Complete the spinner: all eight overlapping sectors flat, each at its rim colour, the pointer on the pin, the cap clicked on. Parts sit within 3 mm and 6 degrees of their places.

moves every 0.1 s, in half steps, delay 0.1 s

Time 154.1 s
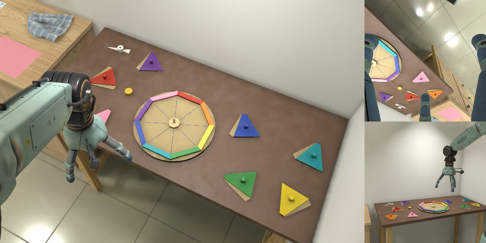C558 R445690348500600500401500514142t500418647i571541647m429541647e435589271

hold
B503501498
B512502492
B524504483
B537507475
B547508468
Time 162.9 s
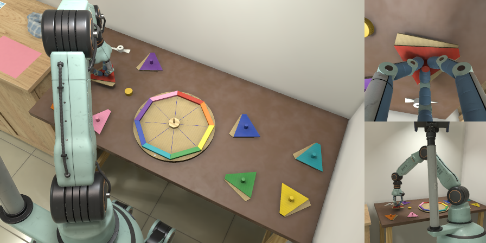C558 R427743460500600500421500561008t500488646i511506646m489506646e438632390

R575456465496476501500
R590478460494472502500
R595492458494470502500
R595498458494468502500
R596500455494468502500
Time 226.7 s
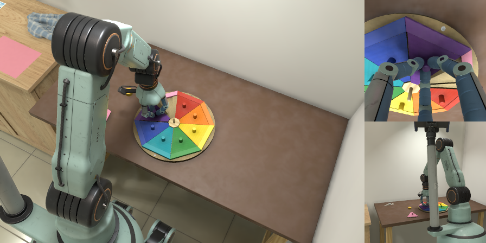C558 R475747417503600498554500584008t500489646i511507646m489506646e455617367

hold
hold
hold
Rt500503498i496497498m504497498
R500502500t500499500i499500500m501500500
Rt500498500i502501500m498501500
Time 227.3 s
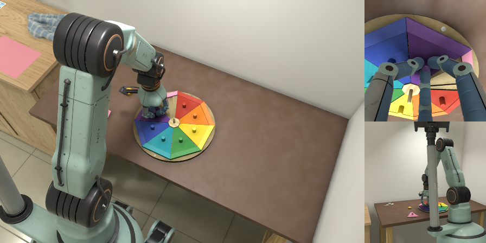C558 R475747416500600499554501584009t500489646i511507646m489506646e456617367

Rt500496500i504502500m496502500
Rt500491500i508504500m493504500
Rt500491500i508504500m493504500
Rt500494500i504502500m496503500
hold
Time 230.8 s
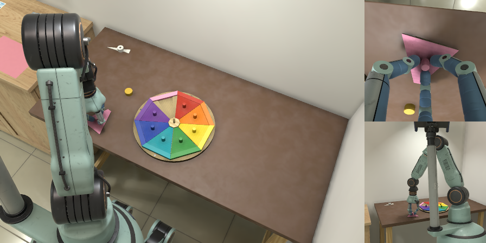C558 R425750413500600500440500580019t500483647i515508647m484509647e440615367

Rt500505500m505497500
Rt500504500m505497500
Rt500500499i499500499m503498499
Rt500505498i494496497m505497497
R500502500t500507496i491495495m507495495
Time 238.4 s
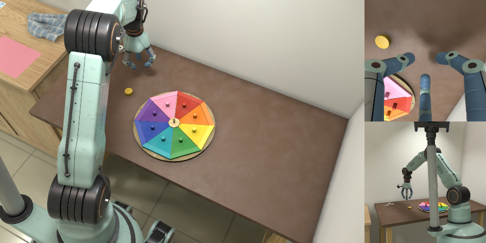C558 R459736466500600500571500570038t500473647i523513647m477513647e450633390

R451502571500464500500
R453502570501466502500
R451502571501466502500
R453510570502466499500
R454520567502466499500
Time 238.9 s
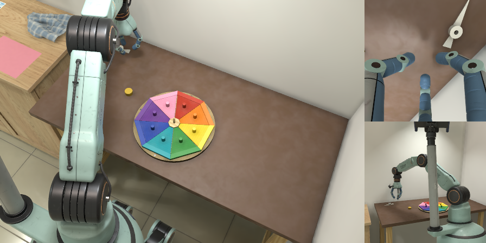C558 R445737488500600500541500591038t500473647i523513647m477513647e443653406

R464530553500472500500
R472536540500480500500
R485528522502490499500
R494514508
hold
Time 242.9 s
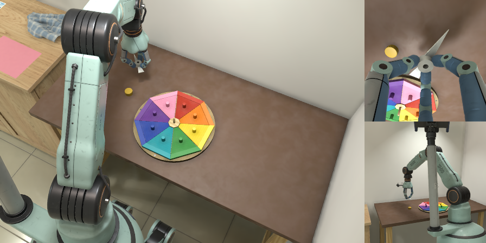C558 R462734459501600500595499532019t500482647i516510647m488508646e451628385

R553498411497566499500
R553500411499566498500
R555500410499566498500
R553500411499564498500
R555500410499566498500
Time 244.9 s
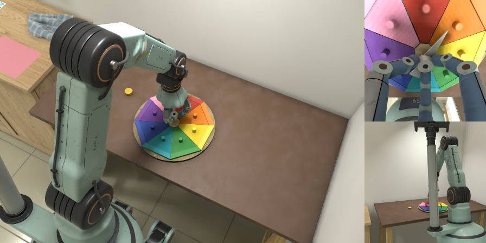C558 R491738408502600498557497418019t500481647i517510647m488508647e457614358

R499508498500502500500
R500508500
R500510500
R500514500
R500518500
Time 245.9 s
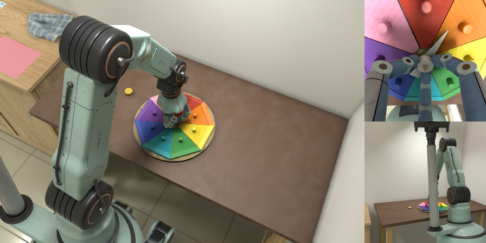C558 R491746407502600498555497417019t500481647i516510647m488508647e460616363

hold
hold
hold
Rt500503499i496496498m502498499
R500502500t500499500i499500500m501500500
Rt500498500i502501500m498501500
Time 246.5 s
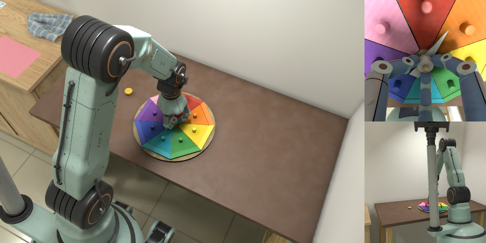C558 R491747407502600498555497417020t500481647i517510647m487508647e460617363

R500500500t500496500i504502500m496502500
Rt500492499i508504499m489506499
Rt500494500i506503500
Ri503502500m493503500
hold
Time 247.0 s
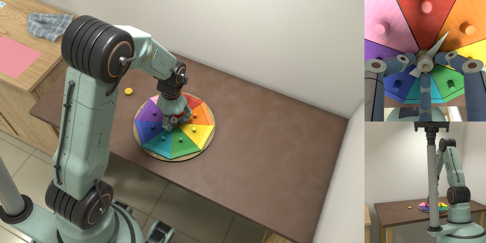C558 R491747407502600498555497417038t500473647i524514647m477514646e460617363

R500498500t500498500i501501500m498501500
R500494500
R500484500
R496468501
R492454507
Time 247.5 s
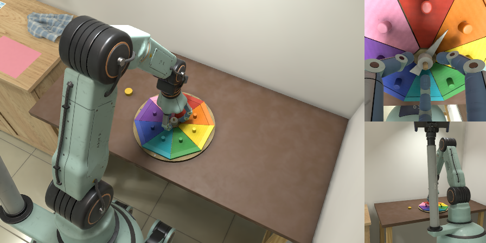C558 R491743408502600498555497417041t500471647i524514647m476514646e458615361

R476458521500498500500
R458472536501494502500
R442486551501494502500
R432496560501494502500
R427500564501492502500
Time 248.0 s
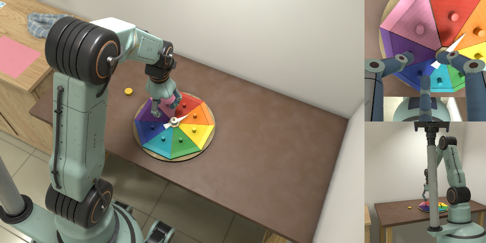C558 R481736417502600498558497419041t500471647i524514647m475514646e455614360

R425500563501492502500
R425500563503494501500
R429502562503494503500
R429510562501492504500
R430520561501492502500
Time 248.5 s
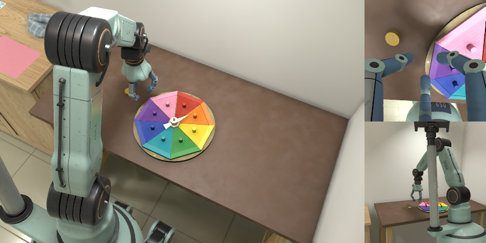C558 R461736434501600499564499423041t500471647i524514647m475514646e451617368

R443530550503496501500
R459536534503496501500
R479528518
R494514506
hold
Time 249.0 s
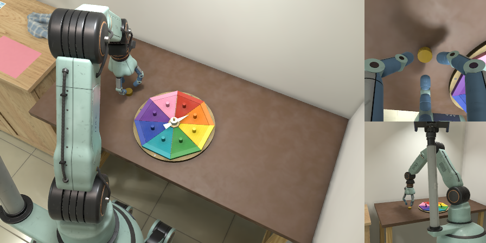C558 R450744444501600500567499426041t500471647i524514647m475514646e447624379

R500500500
hold
hold
R501506497
R501514497501500502500
R499522498
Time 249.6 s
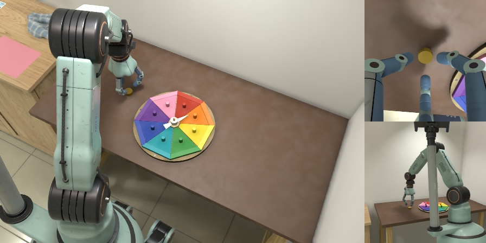C558 R450745444500600500567500426041t500471647i524514647m475514646e447624380

R499526498
R500526500
R502522499t500506500i495497500m504498500
R502516499
R500510500t500506500m504498500
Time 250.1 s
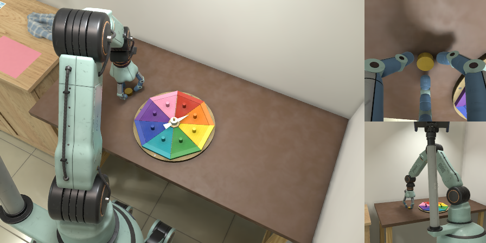C558 R450751444500600500567500425040t500472647i524514647m476514646e448626383

Rt500506500i495497500m504497500
Rt500506500i495497500m504497500
Rt500506500i495497500
Rt500501499i499499499m504498500
R500502500t500510495i487492493m512493494
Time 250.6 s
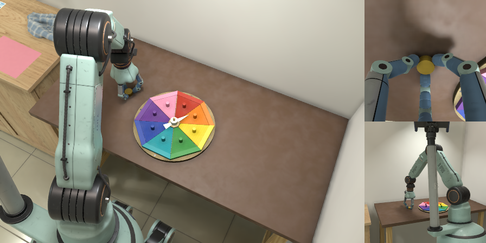C558 R450752444500600500567500426026t500481647i518511648m481511647e448627384

Rt500519489i476485484m523486485
Rt500527484i468481476m531482477
hold
Rt500525486i470483478
hold
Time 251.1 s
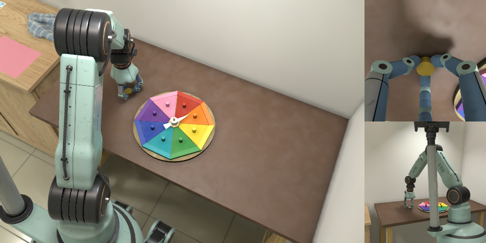C558 R450752444500600500567500425020t500483645i515509646m483510645e448627384

R500498500
R500494500
R500484500
R501464497
R506446494
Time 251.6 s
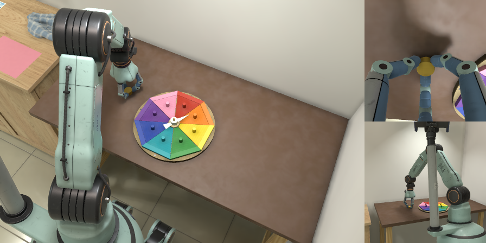C558 R450750444500600500567500425020t500483646i515509646m483510645e448626383

R525436480
R543438466
R558456454
R569476444
R574490440
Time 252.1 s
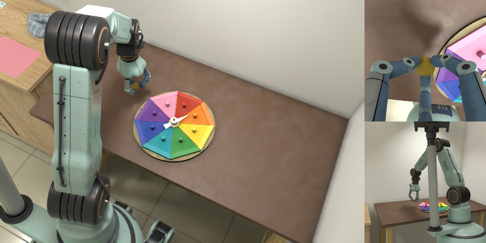C558 R460735435499600501567501426020t500483646i515509646m483510645e450618370

R574496440
R575500441
R576502439
R574500440t500524486i470484478m529482478
R569500444
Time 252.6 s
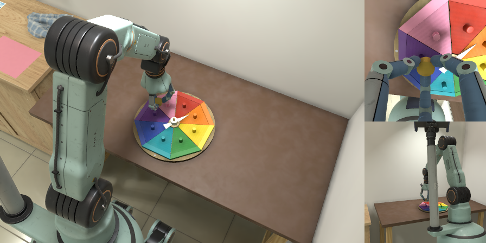C558 R482735417499600501567501426020t500483645i515509646m483510645e455613359

R557502452
R541506466
R523514481
R509520495
R500518500
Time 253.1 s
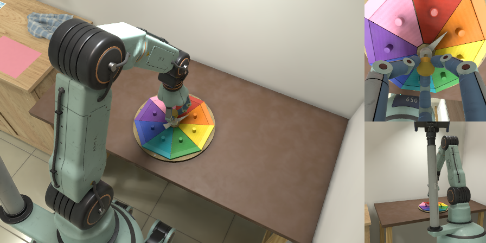C558 R492737409499600501567501425020t500483645i515509646m483510645e457613357

R498510501499500498500
hold
R500500500
hold
hold
R498504501
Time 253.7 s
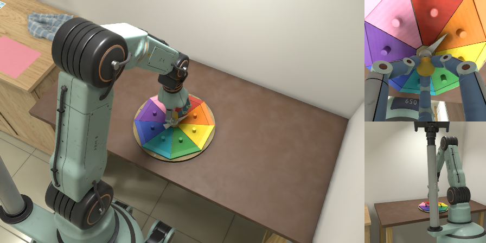C558 R492739409500600500567500425020t500483645i515509646m483510645e458614359

R498508501
R500510500
R500510500
R500510500
R500510500
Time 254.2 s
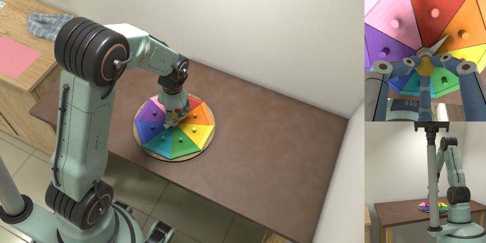C558 R491741409500600500567500425020t500483645i515509646m483510645e459615360

R500510500
R500512500
R500512500
R500510500
R500512500
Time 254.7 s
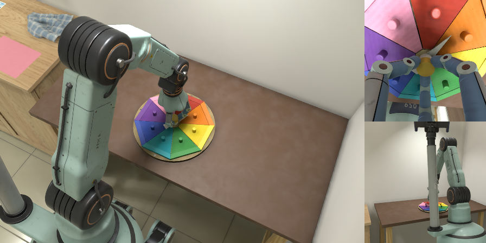C558 R492743409500600500567500425020t500484645i515509645m483509645e459616362

R500516500i471484480
R500518500
R500522500i471482478m530483479
R500522500
hold
hold
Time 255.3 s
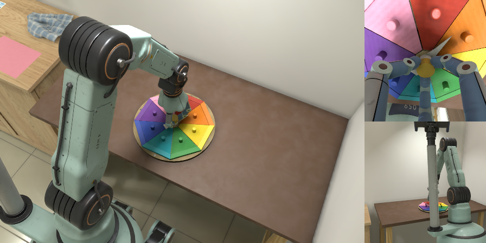C558 R492744409500600501567500425020t500484645i514509645m482510645e460616362

R497514499
R497508499
R499504498
R500500500
R500498500
hold
R498498501
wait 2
Rt500513494i484490491m516490491
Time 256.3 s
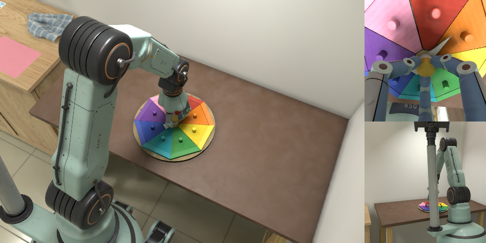C558 R492744409500600500567500425020t500484645i515509645m482510645e460616362

R500500500t500499500i499500500m501500500
Rt500498500i502501500m498501500
Rt500496500i503502500m497502500
Rt500489500i509505500m491505500
Rt500485500i513507500m488507500
R500496500t500489501i511505501m492505501
R500486500i506502501m497502501
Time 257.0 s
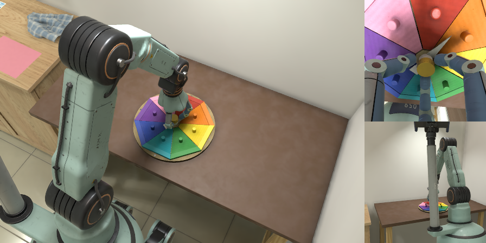C558 R492744409500600500567500425040t500473646i523514646m474515646e460616362

R500466500
R499446498
R499430496
R495420493
R492420490
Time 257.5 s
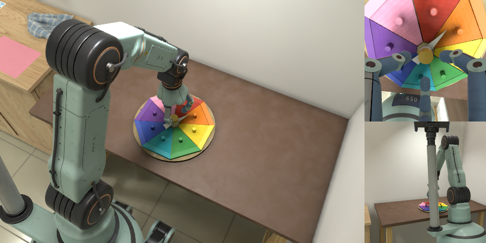C558 R491730408500600500567500425050t500467647i529516647m471517647e453610352

R491430486
R490450484
R490470483
R490488484
R491496486
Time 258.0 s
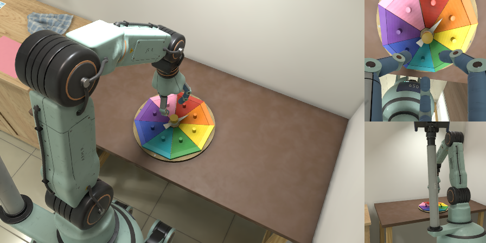C558 R489717405500600500567500425050t500467647i529516647m471517647e448607344

R495500491
R499500496
R499500498
hold
hold
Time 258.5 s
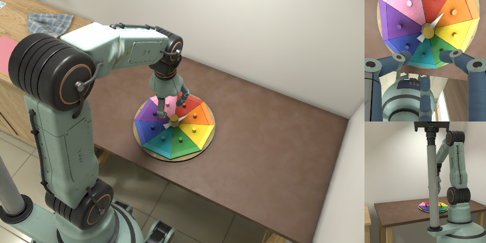C558 R487716402500600500567500425050t500467647i529516647m471517647e447607342

hold
hold
hold
hold
hold
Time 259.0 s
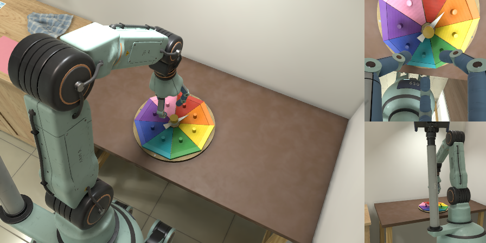C558 R487716402500600500567500425050t500467647i529516647m471517647e447607342

done
